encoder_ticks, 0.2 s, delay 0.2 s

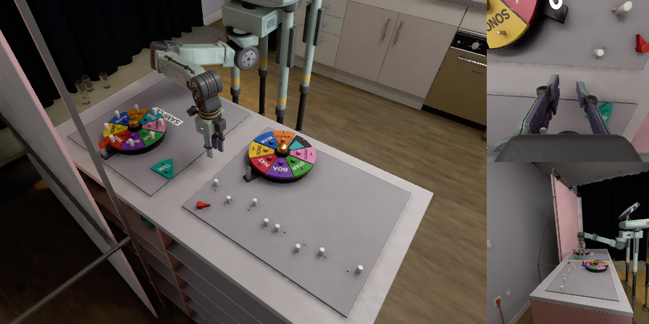R joints 21 106 -78 92 107 -101 -19, 689 239 95, 0 0 -100, 100 6 0, 30. Torso joints 600. Base. Camera 1250 801 855, -54 -43 -72, -61 79 -1
2285,3252,1156,3090,3263,904,1827,30,600,0,0,2048

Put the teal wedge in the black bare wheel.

2330,3243,1125,2975,3227,905,1827,30,600,0,0,2048
